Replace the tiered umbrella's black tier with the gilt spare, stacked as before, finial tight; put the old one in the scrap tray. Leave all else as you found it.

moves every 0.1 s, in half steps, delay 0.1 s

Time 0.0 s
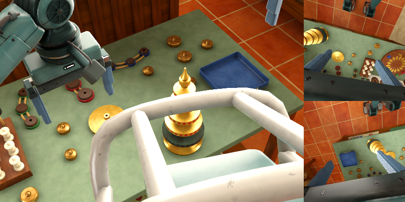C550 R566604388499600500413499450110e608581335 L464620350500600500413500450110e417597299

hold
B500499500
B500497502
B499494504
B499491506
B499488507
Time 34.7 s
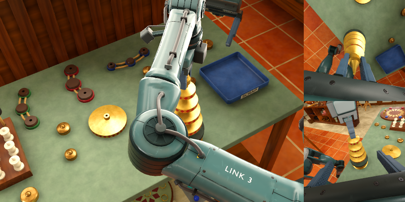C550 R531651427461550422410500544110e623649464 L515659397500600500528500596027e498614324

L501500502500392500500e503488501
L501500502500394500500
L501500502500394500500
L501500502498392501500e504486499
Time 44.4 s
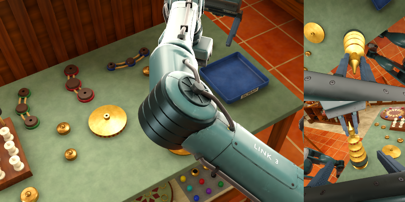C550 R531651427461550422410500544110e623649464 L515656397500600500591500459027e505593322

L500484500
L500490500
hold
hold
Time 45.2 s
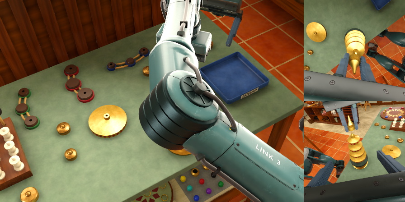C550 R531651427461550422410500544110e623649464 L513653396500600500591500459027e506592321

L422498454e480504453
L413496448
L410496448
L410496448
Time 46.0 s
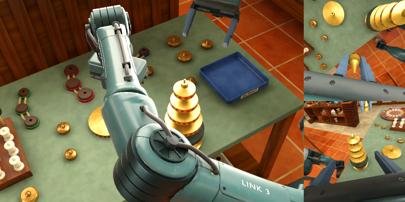C550 R530652425461550422410500544095e622649464 L477652376501600500591500459027e497596304

R465518429 L410496448
R461520420 L411496450
R464520423 L416496453
R471514440500502500500 L435498462
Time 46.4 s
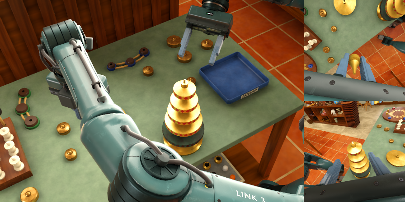C550 R522656410462550422410500544070e615652462 L458651365501600500591499459027e495600300

R481510459 L456498475
R492504481 L478498489
R498502494 L493498497
R500500500
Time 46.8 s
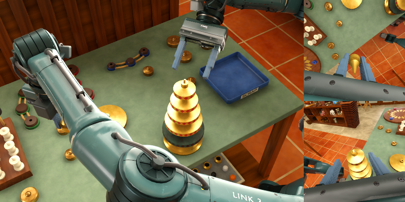C550 R519658403461550423411500545070e609654461 L450651361501600500591499460027e494602300

hold
R499502498
R495510489
R488522479
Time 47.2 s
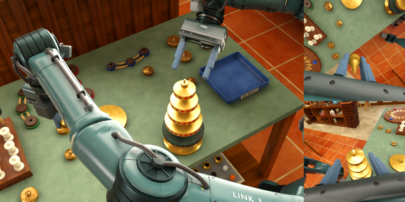C550 R518658402461550423411500545070e609654461 L450651361500600500591500459027e494602300

R485526471
R484524470
R488518472
R490514475498500501500
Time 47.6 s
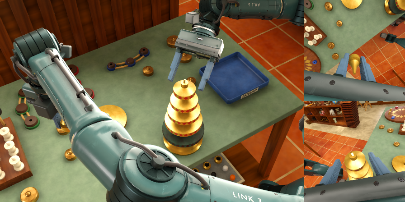C550 R516663397461550423411500545070e606657459 L450650361500600500591500459027e494602300

R494508485
hold
hold
R500500500500500500460
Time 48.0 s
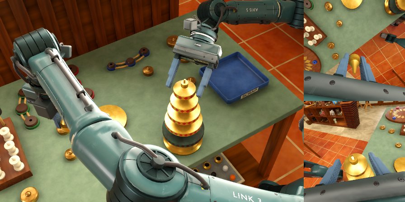C550 R514665394461550422411500545070e604658458 L450650361500600500591500459027e494602300

R500500500500500500460
R500500500500500500460
R500500500500500500460
R501500502500500500490
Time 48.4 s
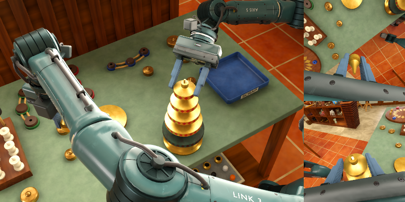C550 R514665394461550422411500545055e604658458 L450650361500600500591500459027e494602300

R500500500500500500490
R500500500500500500490
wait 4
R500484500
R500464500
R500444500
R500434500e486466507
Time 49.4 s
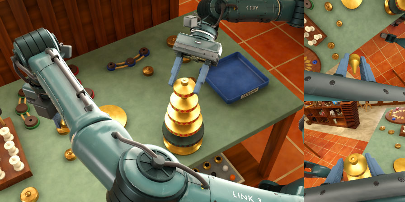C550 R514663394461550422411500545055e604657458 L450651361500600500591500459027e494602300

R500442500
R501460502
R500480500
R498492501
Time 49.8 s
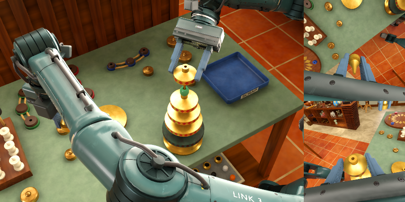C550 R514650394461550423411500545055e601651459 L450650361500600500591500459027e494602300

hold
hold
R519498514
R541498528
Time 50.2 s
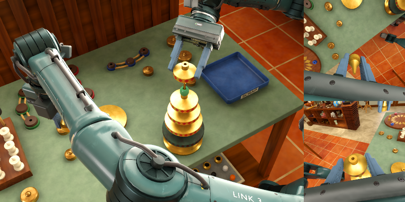C550 R514649394461550422411500545055e601651459 L450651361500600500591500459027e494602300

R564504546
R576514554
R578536556
R570560549
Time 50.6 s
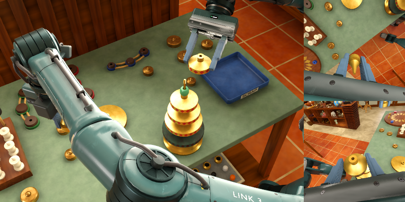C550 R526650402461550423411500545055e615651463 L450651361500600500591500459027e494602300

R552582537
R537598525
R527606518
R523608516502500499500
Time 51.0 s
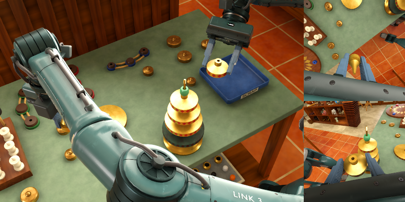C550 R537666410461549422411500545055e632653462 L450650361500600500591500459027e494602300

R522606514e526514492
R519606514
R519606514
R518608512
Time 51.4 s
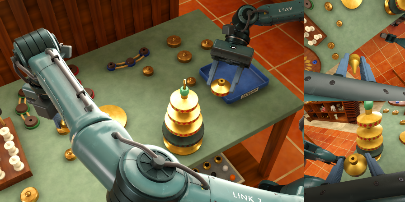C550 R542688413461550423411500545055e638657460 L450651361500600500591500460027e494602300

R516606509
R511598505
R504576502
R501552502
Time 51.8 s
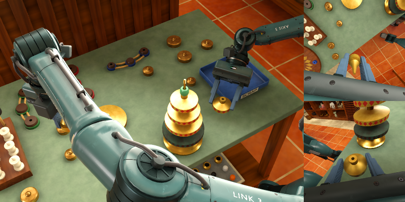C550 R545708415461549422411500545055e639664457 L450650361500600500591500459027e494602300

R501534502
R500522500
R500510500
hold
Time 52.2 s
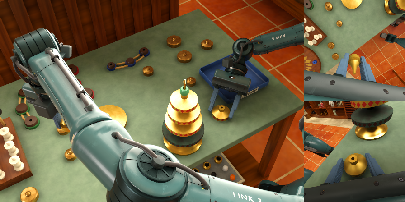C550 R545718416461550423411500545055e638668455 L450650361500600500591500459027e494602300

hold
R500502500
hold
hold
R500504500500500500515
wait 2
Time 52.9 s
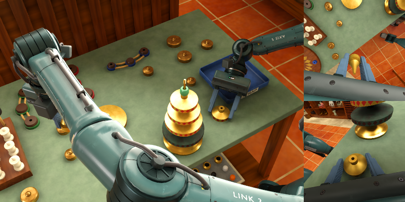C550 R545719416461550423411500545059e638668455 L450650361500600500591500459027e494602300

hold
hold
hold
R503476505
R506450513500500500516
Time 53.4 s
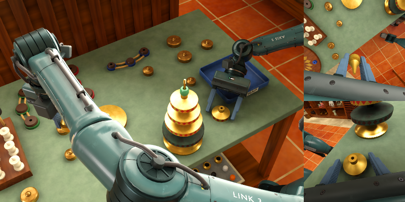C550 R545720416461550423411500545070e638668455 L450650361500600500591500459027e494602300

R502424520
R495406521
R476400507
R454402490
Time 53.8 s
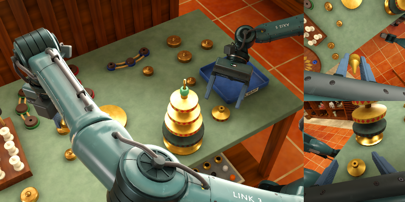C550 R546708418461550423411500545086e640661458 L450650361500600500591500459027e494602300

R444406478
R441406478e442488511
R441408478
R440410476
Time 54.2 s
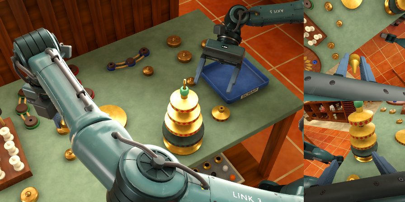C550 R535685416461550423411500545086e631659460 L450650361500600500591500459027e494602300

R441424463
R443442452
R455470449
R469490456
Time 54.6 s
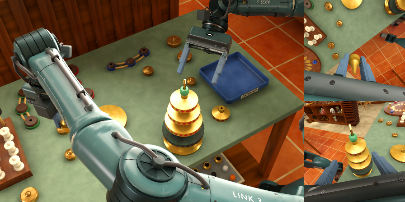C550 R522669409461550423411500545086e617657461 L450651361500600500591500459027e494602300

R486500473
hold
hold
hold
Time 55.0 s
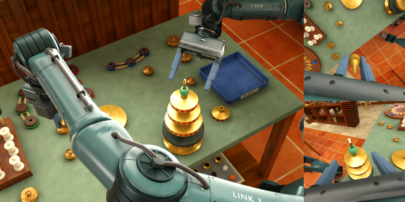C550 R518668403461550423411500545086e611658460 L450651361500600500591500459027e494602300

R495512489
R490522478
R487528470
R487526470
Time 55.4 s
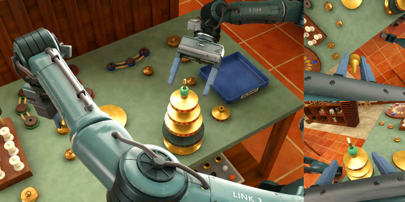C550 R517671400461550423411500545086e610659459 L450651361500600500591500459027e494602300

R487522470
R489516474
R493508486
hold
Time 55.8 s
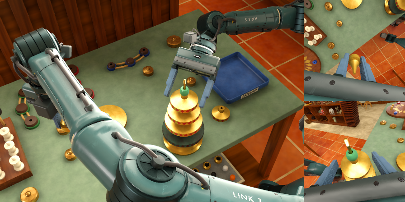C550 R514675395461550423411500545086e607662457 L450650361500600500591500459027e494602300

hold
R502500499500500500460
R502500499500500500460
R500500500500500500460
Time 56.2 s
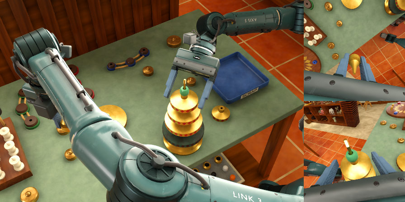C550 R514675394461550423411500545080e606662457 L450650361500600500591500459027e494602300

R501500502500500500460
R501500502500500500490
R500500500500500500490
R500500500500500500490
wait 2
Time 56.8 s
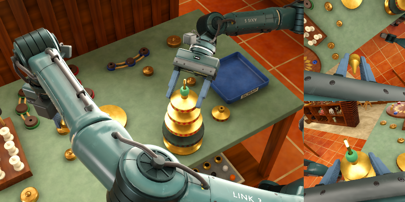C550 R514675394461550423411500545071e606662457 L450650361500600500591500459027e494602300

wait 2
R501482502
R501462502
R502436499
R502420499
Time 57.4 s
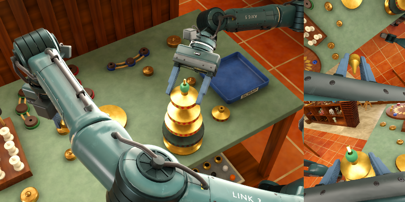C550 R514672394461550423411500545071e606661457 L450651361500600500591500459027e494602300

R501414502
R501418502
R500436500
R500456500
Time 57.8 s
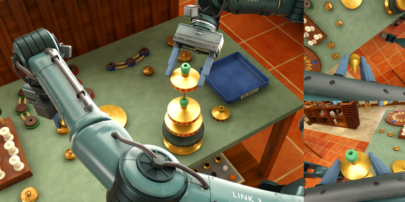C550 R514653394461550423411500545071e602654459 L450650361500600500591500459027e494602300

R500478500
hold
hold
hold
R485498517500502500500
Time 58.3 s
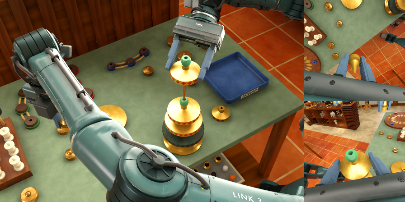C550 R514649394461550423411500545071e601651459 L450650361500600500591500459027e494602300

R471498539500504500500
R454504564500508500500
R443516576500510500500
R443538576500512500500
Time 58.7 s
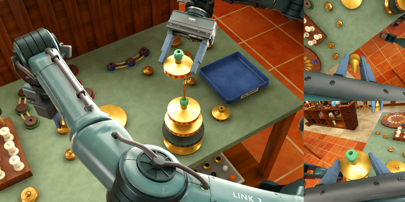C550 R510649399460550423411500546071e599651459 L450650361500600500591500459027e494602300

R449562567500514500500
R462586551501512502500
R473598535501512502500
R480606524500512500500
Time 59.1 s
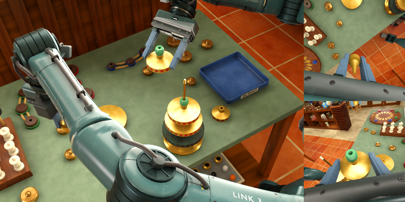C550 R499661416453550427416500555071e597655457 L450650361500600500591500459027e494602300

R485606520502510499500
R485606520502510499500
R485606520500510500500
R486608519500510500500
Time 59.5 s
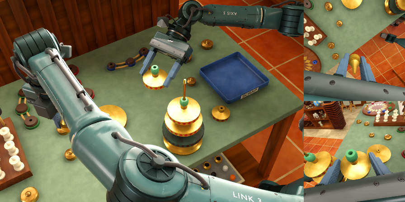C550 R495683421448550431421500561071e598663454 L450650361500600500591500459027e494602300

R488606518500510500500
R490604514500508500500
R494598509
R498576504
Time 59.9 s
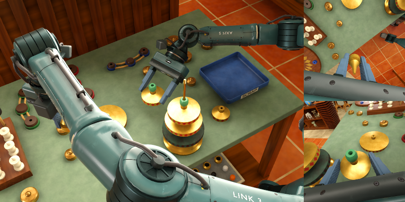C550 R492703424444550434424500565071e597672448 L450650361500600500591500459027e494602300

R498552501
R500532500502502499500
R502522499
hold
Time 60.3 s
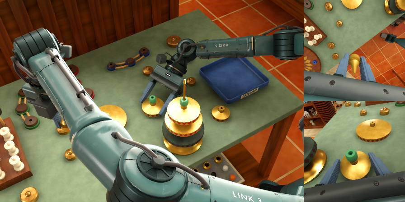C550 R492718425443550435425500566071e595676444 L450650361500600500591500459027e494602300

hold
hold
R500506500500500500516
hold
hold
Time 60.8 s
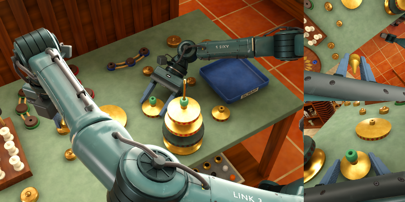C550 R492719425442550435426500567071e595676443 L450650361500600500591500459027e494602300

hold
hold
hold
hold
hold
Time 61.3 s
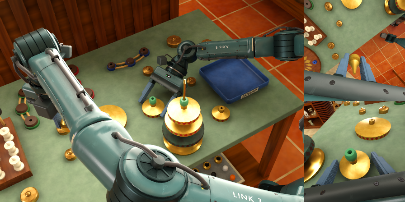C550 R492720425442550436426500567086e595676443 L450651361500600500591500459027e494602300

hold
hold
R506482501
R510458508500498500516
R520428515
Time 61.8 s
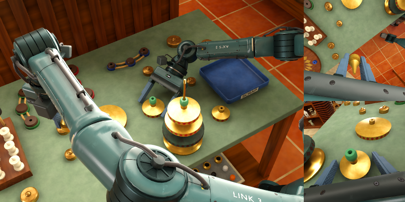C550 R492719425442550435425500567087e596676444 L450651361500600500591500460027e494602300

R531414513500498500500
R547412497500492500500
R560418478500484500500
R567424463500480500500e547468533
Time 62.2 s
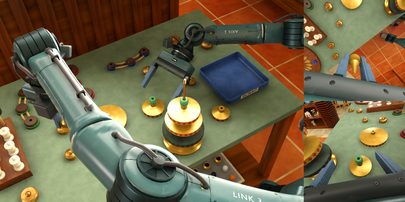C550 R497705427443550435425500566102e604670451 L450650361500600500591500459027e494602300

R571426458497480499500e545468530
R571430455497478499500
R569432455500480500500
R550444446500482500500
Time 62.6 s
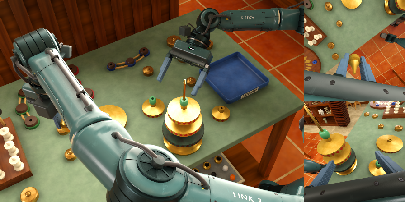C550 R513687418454550427416500554102e613664457 L450650361500600500591500459027e494602300

R527460437500486500500
R503480442
R491494455498496501500
R492500474
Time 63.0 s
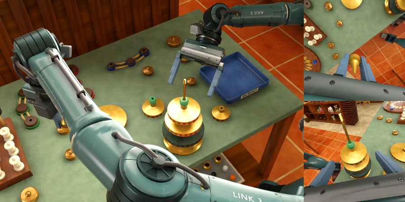C550 R519679406461551423411500546102e615661459 L450651361500600500591500459027e494602300

hold
hold
hold
R495512489
R491524477
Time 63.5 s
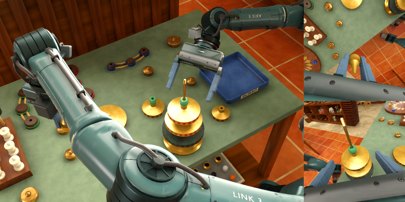C550 R518679403461550423411500545102e613662458 L450650361500600500591500459027e494602300

R488528469
R487526468
R487520470
R488516476
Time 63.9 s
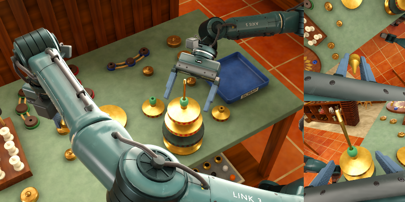C550 R516684397461550422411500545102e610665456 L450650361500600500591500459027e494602300

R493508486
hold
R500500500
R500500500500500500460
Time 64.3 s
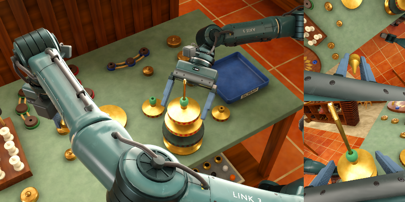C550 R514686394461550423411500545102e608667455 L450650361500600500591500459027e494602300

R500500500500500500460
R500500500500500500460
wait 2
R500500500500500500460
R500500500500500500460
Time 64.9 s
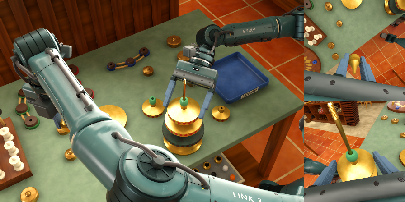C550 R514686394461550423411500545091e608667455 L450650361500600500591500459027e494602300

R502500499500500500490
R502500499500500500490
R500500500500500500490
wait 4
R502482499
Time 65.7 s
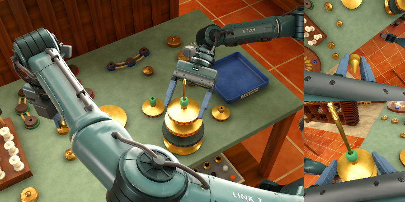C550 R514686394461550423411500545087e608667455 L450650361500600500591500459027e494602300

R502462499
R500434500
R500418500
R501408502
